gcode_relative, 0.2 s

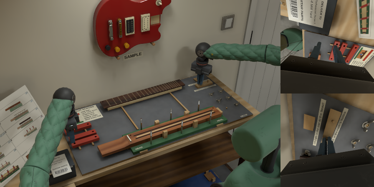R 898 -325 45, 0 0 -100, -87 -50 0, 5. L 677 507 133, 0 0 -100, 100 0 0, 40. Base. Camera -478 721 1150, 74 -35 -57, -44 -90 -1

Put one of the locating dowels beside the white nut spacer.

T1 G91 G1 X0.3 Y0.7 Z0.6 A0.0 B0.0 C0.0 S0.3
